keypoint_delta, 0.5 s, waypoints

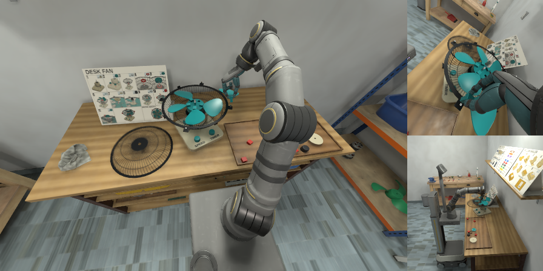R 114 352 483, 18 97 -15, -96 21 17, 4, tips 15 27 105, 18 49 106, 5 38 53. Base. Head -9 53. Camera 607, 0 79 61, 100 0 0

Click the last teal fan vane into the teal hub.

R420495527458511516471503528t505517494i499482492m500500500
